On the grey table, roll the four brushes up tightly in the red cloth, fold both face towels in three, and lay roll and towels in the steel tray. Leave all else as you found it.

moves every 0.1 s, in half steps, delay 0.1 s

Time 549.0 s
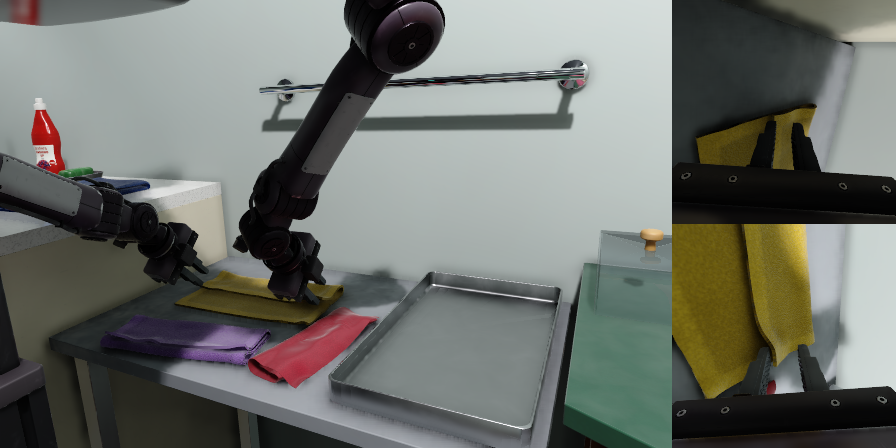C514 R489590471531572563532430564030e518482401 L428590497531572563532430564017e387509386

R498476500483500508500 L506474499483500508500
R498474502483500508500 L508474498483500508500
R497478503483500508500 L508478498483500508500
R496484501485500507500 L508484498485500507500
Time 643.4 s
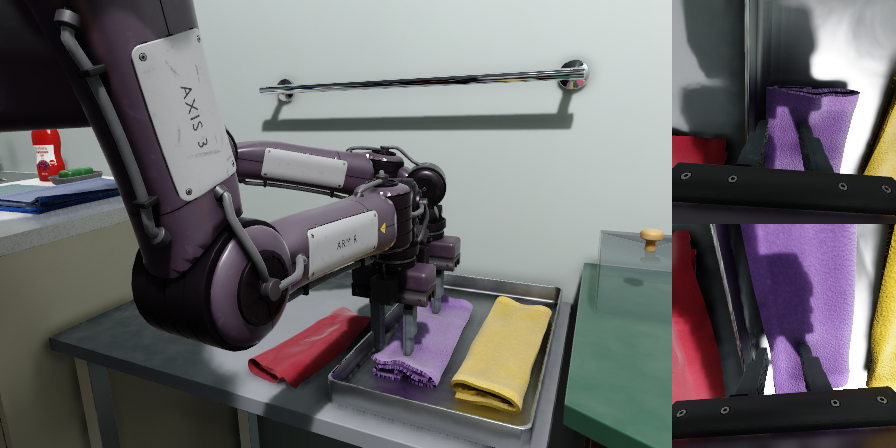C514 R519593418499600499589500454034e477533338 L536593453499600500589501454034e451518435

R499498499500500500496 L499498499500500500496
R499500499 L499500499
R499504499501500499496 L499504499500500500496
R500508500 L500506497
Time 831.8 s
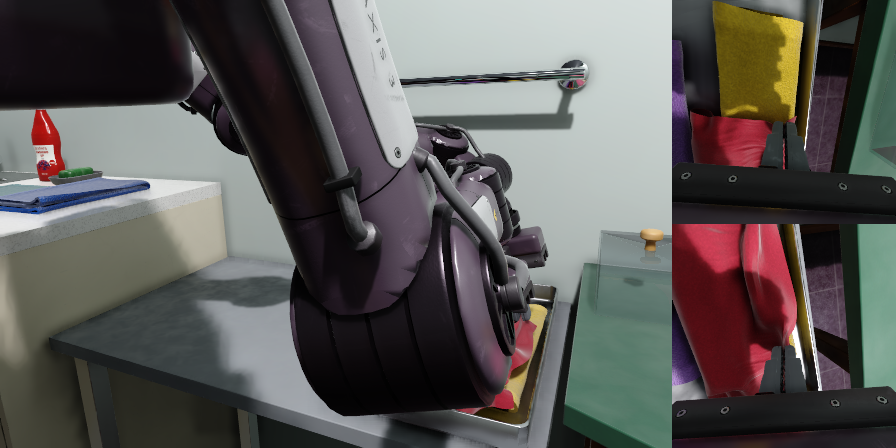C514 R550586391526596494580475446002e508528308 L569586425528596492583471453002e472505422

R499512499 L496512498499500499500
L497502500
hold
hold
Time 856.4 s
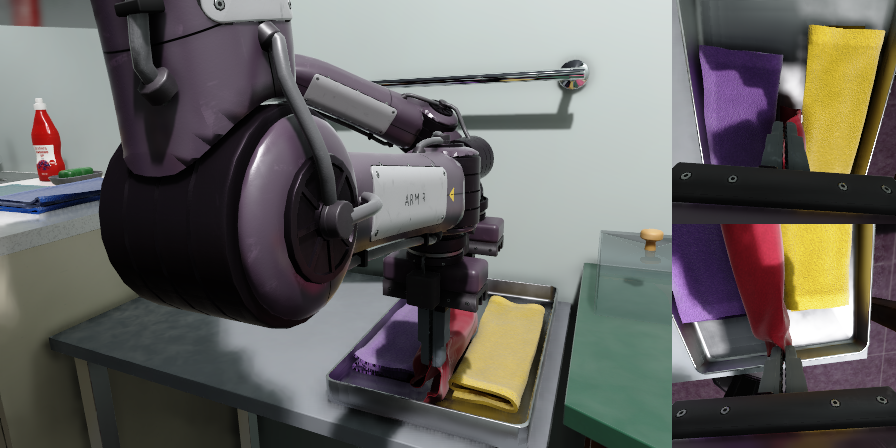C514 R528581387500600500585500448003e489514307 L549581437502600504587501451002e472487423

R499528499e503530506 L497526500e507524496
R499536499e501540504 L497536497e506536497
R500534500e501538504 L497532497e506534497
R499522499e501524504 L497520497e506520497
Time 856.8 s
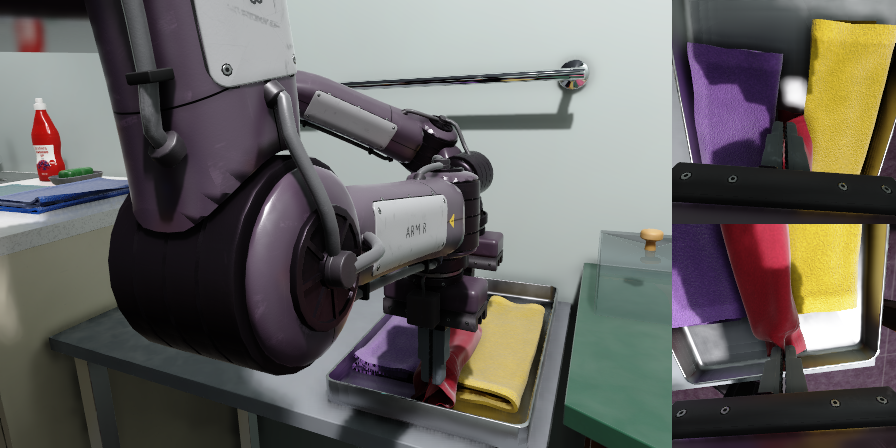C514 R528587387500600500585500448003e489520307 L549588437501600504587501451002e473492423

L497504500e506504497
Le506496497
hold
hold
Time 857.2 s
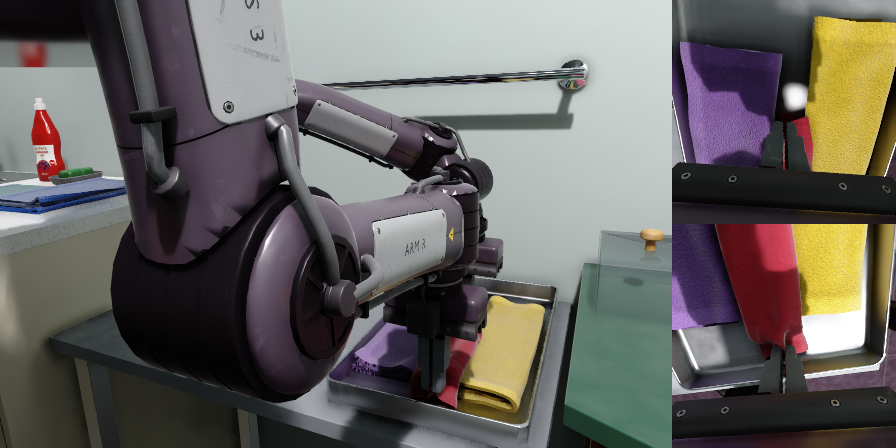C514 R528589387500600500585500448003e489523306 L549590437502600504587501451002e473495423

hold
R497482500 L497480497
R497464500 L496464498
R496458501 L494460500
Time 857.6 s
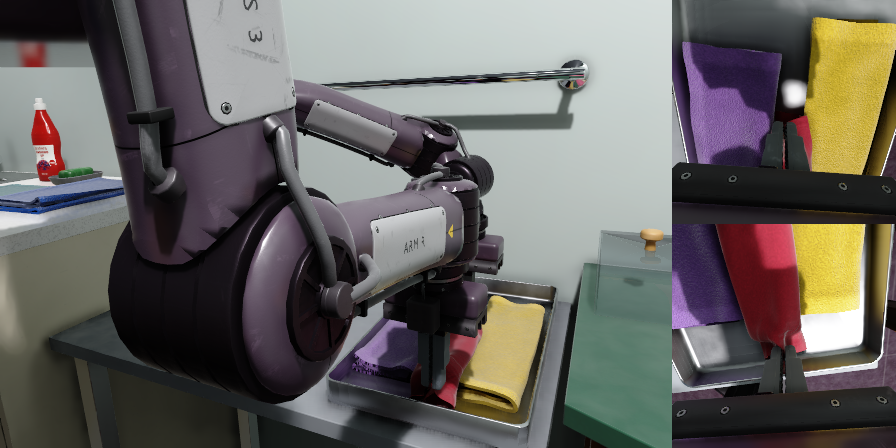C514 R528588387500600500585501448003e489523306 L549588437502600504587501451002e472495424

R493460501 L494462500
R494462503 L494464500
R494464503 L496466498
R493462504497500497500 L494464500499500499500
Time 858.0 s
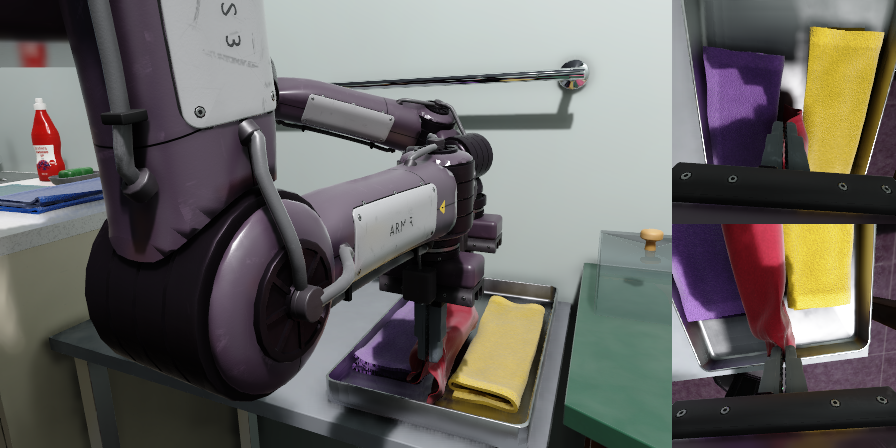C514 R527578388500600501585500448003e486523307 L548580437502600504587501451002e469496426

R491462505496500496500 L493462504497500497500
R488462508497500494500 L488462508496500496500
R485464513497500494500 L487464512497500494500
R485472516497500494500 L484472515497500494500
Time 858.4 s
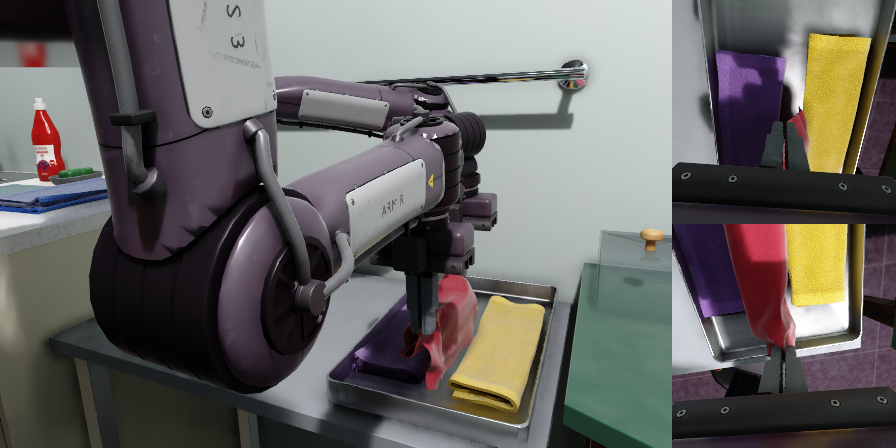C514 R525571389502600499585497448003e486523309 L547573438504600503587498451002e467497429

R484478518497500494500 L482480516496500496500
R476486522497500494500 L479488522496500496500
R470494530497500494500 L472494528497500494500
R463498537497500494500 L464496535497500494500
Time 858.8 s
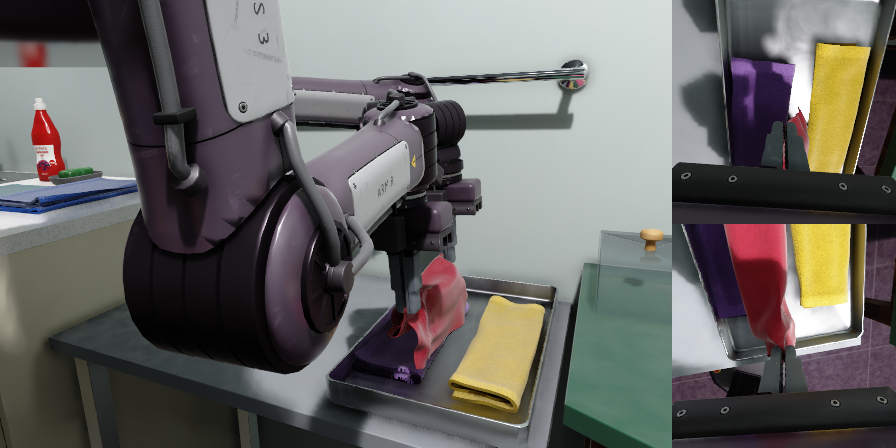C514 R520566394508600496585492448003e489522311 L543568444509600500587493451002e462499432

R459496541 L461496538497500494500e465514515
R460496536499500496500 L460498534497500494500
R465498527497500494500 L465498527499500496500
R471502518497498494500 L471502518499500496500
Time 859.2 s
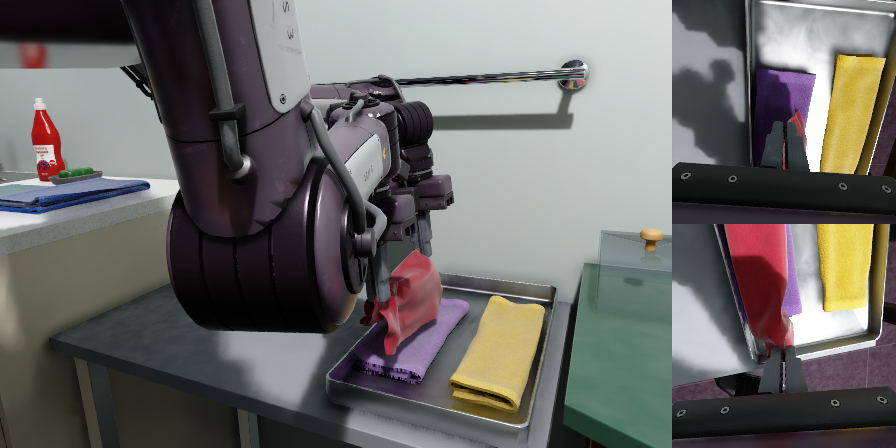C514 R512566403511599494584487448003e492521317 L535568452513599498586488451002e453503435

R477508510 L476508509497500497500
R483512505497500497500 L483512505499500496500
R486516502499500496500 L490516504497500494500
R494518500499500496500 L494520500
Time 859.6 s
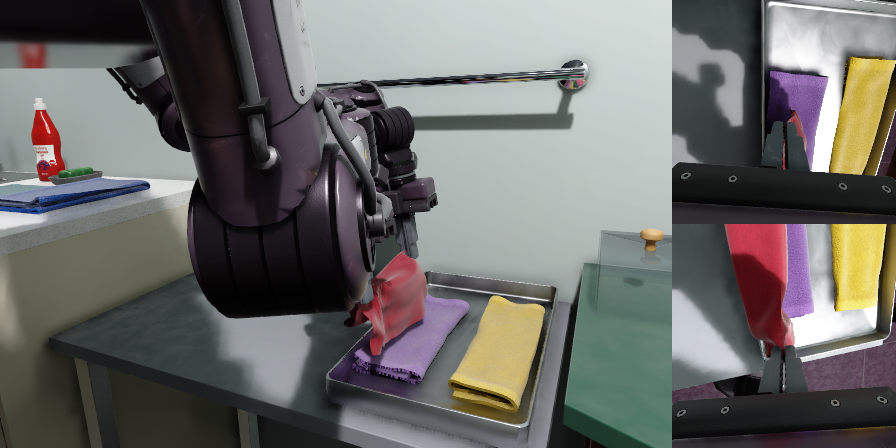C514 R507568406515599492584483449003e493520320 L531570454516599497586484451002e447505437

R504518496 L502518496499500496500
R510518493500500497500 L507520493
R510520491500500497500 L509520492500500497500
R510520491499500496500 L510520491499500496500
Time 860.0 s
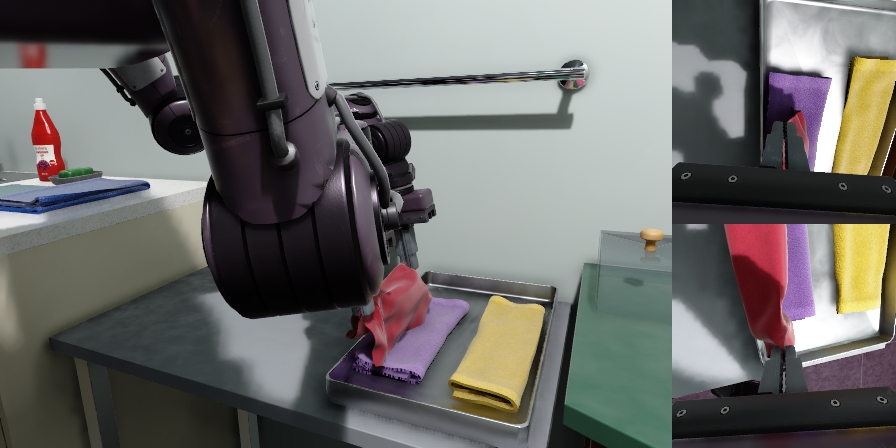C514 R508572405517598492584482449003e495520320 L531575454518598496585482451002e445506437

R513518491 L510520491
R513518491499500499500 L510520491
R515518489499500499500 L513518491499498496500
R517518489499500496500 L516518491
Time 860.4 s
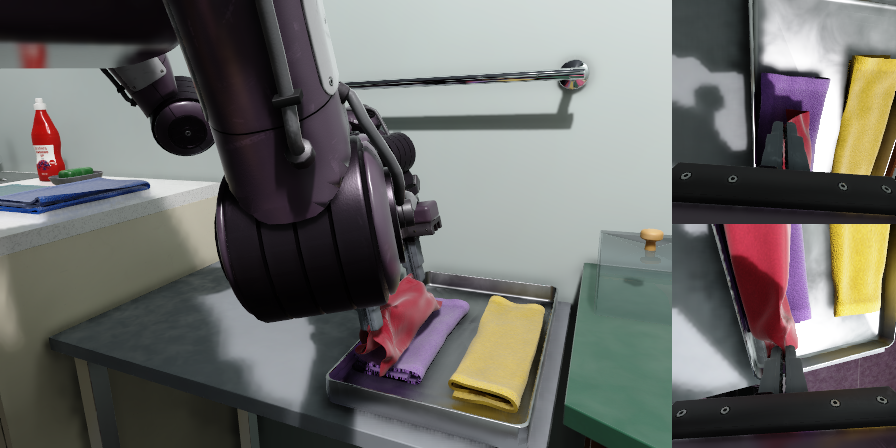C514 R511577404518598490584479449003e497520319 L534580453520598495585480452002e445506436

R517518489499500496500 L516516488499500496500
R517514489 L517514489
R519512488500500497500 L519512488
R520510487 L520508487499500499500
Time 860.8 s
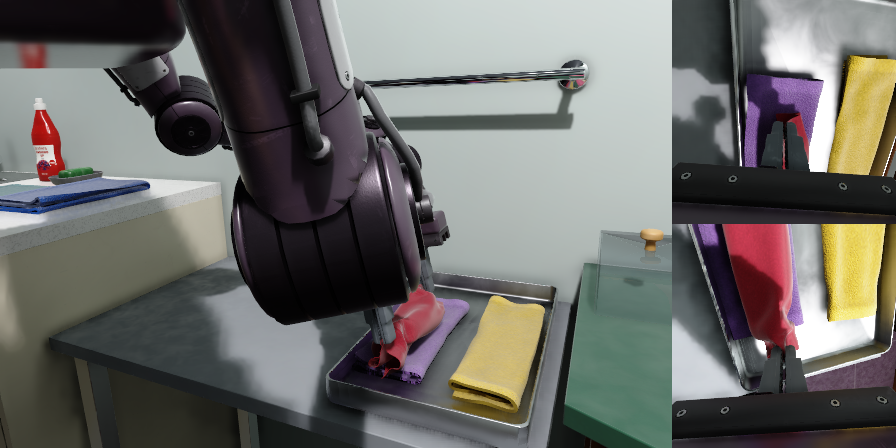C514 R515581402520597490583477449003e499520318 L537584451522597494585477452002e447506435

R522506485499500499500 L520504487
R523504484499500499500 L520504487500500497500
R526504484 L523502484500500497500
R529502484500500497500 L525502483
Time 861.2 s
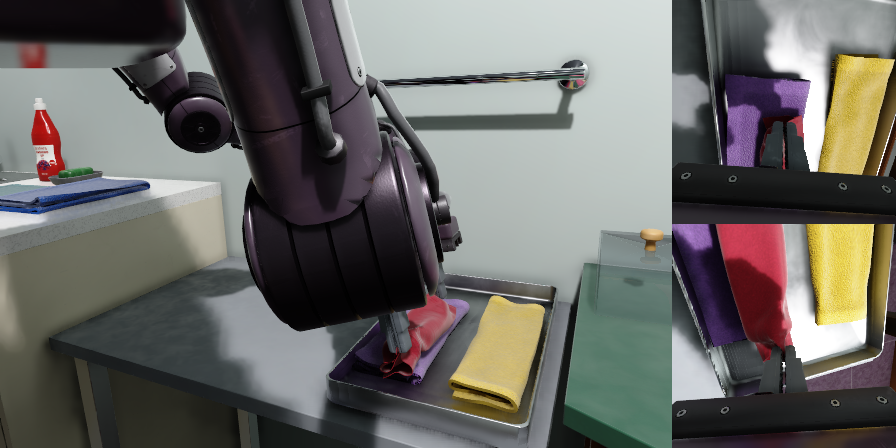C514 R520583399522597489583475449003e501520316 L543586448524597493584476452002e452505434

R526502484 L525500486499500499500
R515500489499500499500 L516498491
hold
R499498499
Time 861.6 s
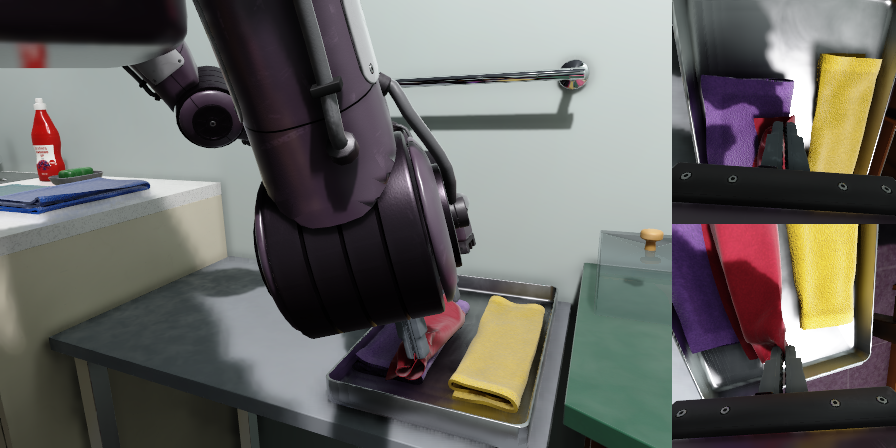C514 R525584397523597488582474450003e503520314 L547587446524597492584475452002e456503432

R499498499 L497498497
hold
hold
L499498496
